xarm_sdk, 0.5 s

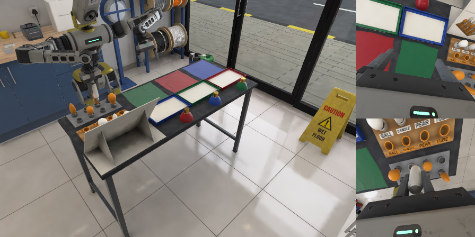R 412 -177 212, 0 0 -100, 1 -100 0, 29. L 418 230 265, 48 0 -88, 1 -100 0, 110. Base. Camera 1624 -572 967, -58 50 -64, 65 76 0
right.set_servo_cartesian([412.2, -177.3, 212.4, -179.9, 0.2, 0.7])
right.set_gripper_position(227)
left.set_servo_cartesian([418.5, 229.6, 265.5, 179.7, -28.9, 0.5])
left.set_gripper_position(850)
base.move(0.0, 0.0, 0.0)

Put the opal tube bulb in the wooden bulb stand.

right.set_servo_cartesian([489.7, -241.6, 211.5, -180.0, 0.0, 0.7])
right.set_gripper_position(190)
base.move(-0.2, 0.0, 0.0)
